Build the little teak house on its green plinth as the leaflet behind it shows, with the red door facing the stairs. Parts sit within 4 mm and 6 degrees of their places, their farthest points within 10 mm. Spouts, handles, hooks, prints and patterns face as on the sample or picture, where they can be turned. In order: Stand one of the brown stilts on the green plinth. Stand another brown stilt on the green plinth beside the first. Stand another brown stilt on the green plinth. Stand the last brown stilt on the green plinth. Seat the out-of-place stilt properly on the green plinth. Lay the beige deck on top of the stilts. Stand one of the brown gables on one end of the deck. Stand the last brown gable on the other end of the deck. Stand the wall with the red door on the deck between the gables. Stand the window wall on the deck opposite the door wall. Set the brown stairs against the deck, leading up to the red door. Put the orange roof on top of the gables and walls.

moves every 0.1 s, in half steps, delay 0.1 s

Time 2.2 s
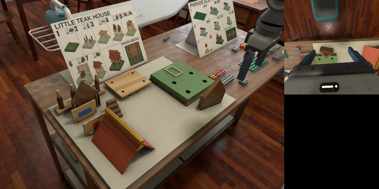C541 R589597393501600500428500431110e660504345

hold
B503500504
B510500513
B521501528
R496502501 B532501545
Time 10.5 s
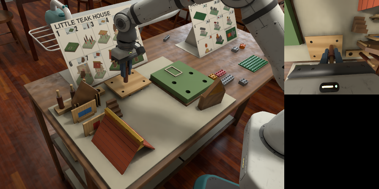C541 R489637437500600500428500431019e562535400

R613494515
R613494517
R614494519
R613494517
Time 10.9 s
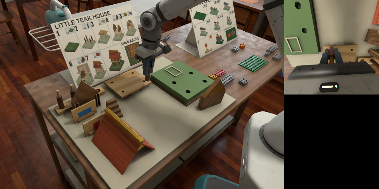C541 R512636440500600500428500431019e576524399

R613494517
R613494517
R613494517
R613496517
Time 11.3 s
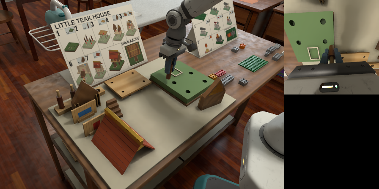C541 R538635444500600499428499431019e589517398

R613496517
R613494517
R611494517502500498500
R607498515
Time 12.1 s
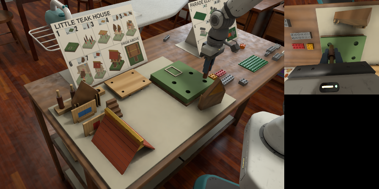C541 R576636449500600500428500431019e609510395

R502520502
hold
hold
R500498500
hold
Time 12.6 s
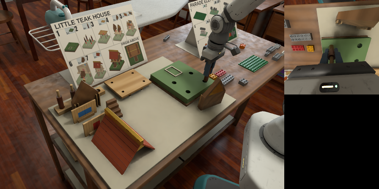C541 R578641450501600500428500431019e608511398

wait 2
R498500502
R499500506498500500500
R499502506
R500504502
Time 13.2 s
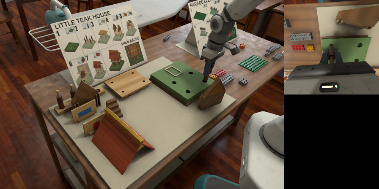C541 R578640450501600499428500431019e608511398

R500506498
R500508498
R500510500
R500512500
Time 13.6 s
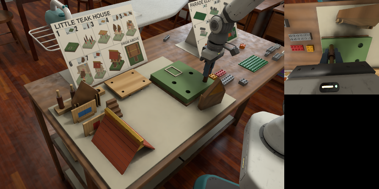C541 R578642451501600499428500431019e607512399

R500512500
R500516500
R500518500
R500520500
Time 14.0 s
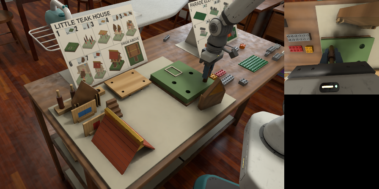C541 R578644451501600499428500431019e606513401

R500518500
R500518500
R500514500
hold
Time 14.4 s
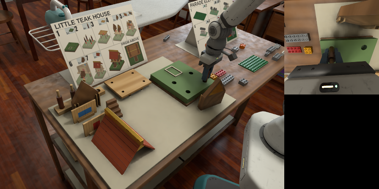C541 R578647451501600499428500431019e605514403

hold
hold
R500502500
R500500500500500500515
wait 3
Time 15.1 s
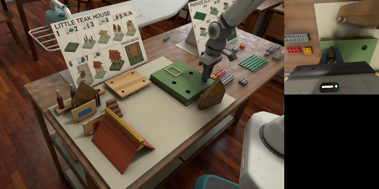C541 R578648451501600499428500431026e605514403

hold
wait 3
R500484500
R500466500
R500438500
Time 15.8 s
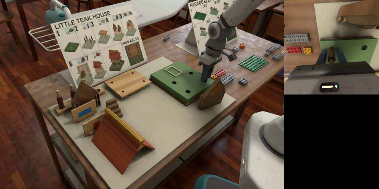C541 R578647451501600499428500431034e605514403

R502418498
R500404498
R498404498
R481418497500502500500
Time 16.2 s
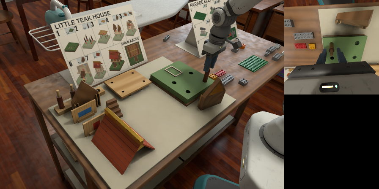C541 R578632451500600499428500431034e611509393

R463436493500504502503
R431464485502506502500
R404488481502506502500
R386504477502508502500
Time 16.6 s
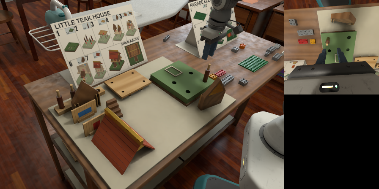C541 R573619450500600500427500432036e613507385

R382506476503508504500
R383506474505510503500
R381506474505510503500
R382508476505508503500
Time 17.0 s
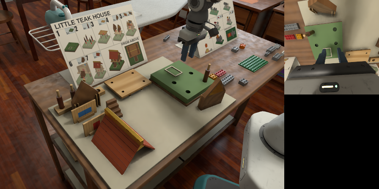C541 R548619444499600503423501437037e604509388

R382508476503508504500
R382506476503508504500
R382506476503510504500
R382508476505510505500
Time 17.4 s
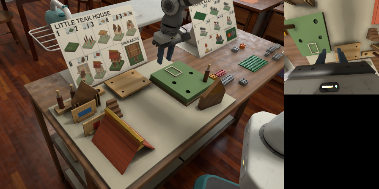C541 R524620440498600506419502442037e591514391

R384506476505508505500
R384506476505508503500
R384506476503508504500
R384508476503510504500
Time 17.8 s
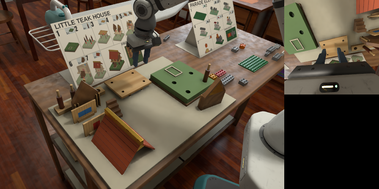C541 R501622435496600509415502447037e576521392

R384506476503508504500
R384506476505508503500
R384506476505508503500
R384506476505510503500
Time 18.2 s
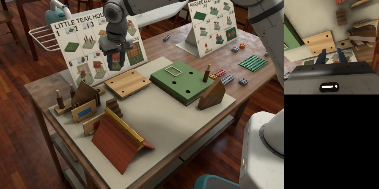C541 R477623430495599511412501452037e561533392

R388508477505508503500
R402518479503508504500
R425528484503506504500
R454534492
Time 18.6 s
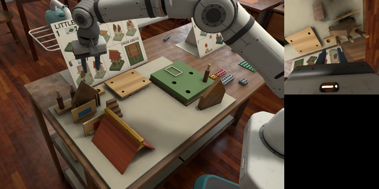C541 R455625425495599515409501458037e545550391

R479532497
R494518499500500502500
R500506500
hold
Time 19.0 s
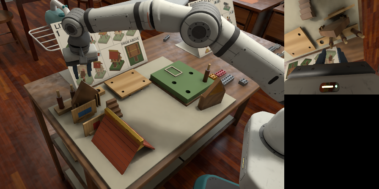C541 R448631424494599515409501459037e540559391

hold
hold
R502510500
R502524500500500502500
R500544500
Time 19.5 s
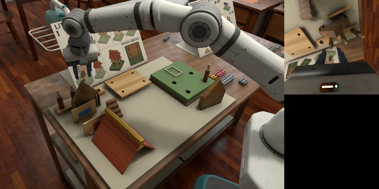C541 R449632424494599515409500459037e540558391

R500558502
R500570502
R502570500
R502558500
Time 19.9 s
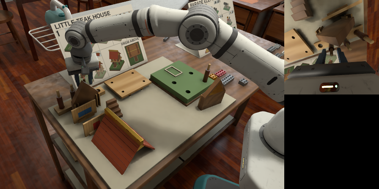C541 R449643425493599515409500459037e539561391

R500538500
R500520500
hold
hold
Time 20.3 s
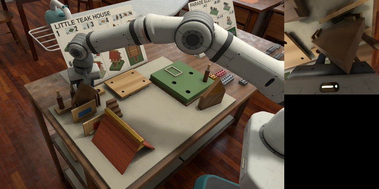C541 R449652425493599515409500459037e538565392

R500498500500500500463
hold
hold
hold
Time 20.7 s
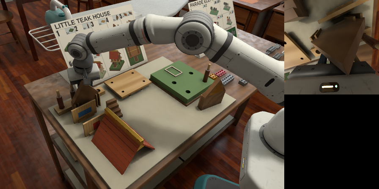C541 R449652425493599515409500459023e538565392

hold
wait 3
R502484500
R502468500
R508444501
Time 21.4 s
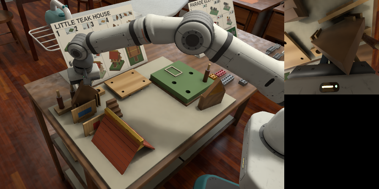C541 R449651425493599515409500459019e538564392

R519436505
R545442516
R570462527
R594480535
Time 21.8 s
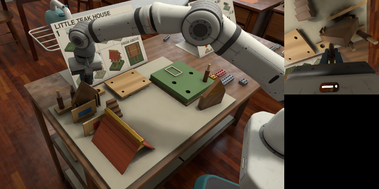C541 R453640426493599516409500459019e542556391

R604490538
R608494540
R608494540
R610494539
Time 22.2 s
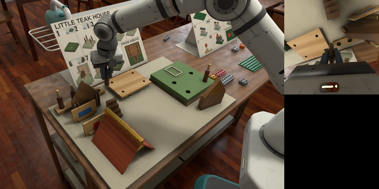C541 R472637433492599515409499459019e555539394

R610494539
R610494539
R609494542
R609494542
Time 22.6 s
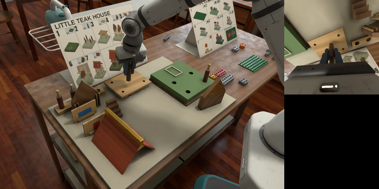C541 R495636441493599515409499459019e569528396

R610494539
R610494539
R610494539
R609496542
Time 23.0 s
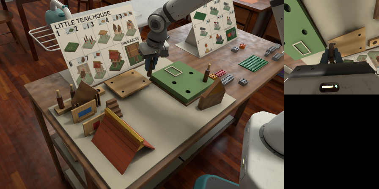C541 R514635448492599515409499459019e581521398

R608496540
R608494540
R610494539
R611494541
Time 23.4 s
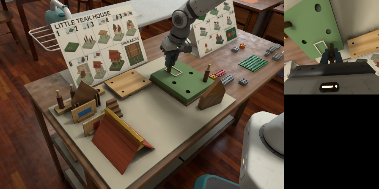C541 R539634457492599515409499459019e593516399

R606498540
R587510532
R566524525502500498500
R538532515
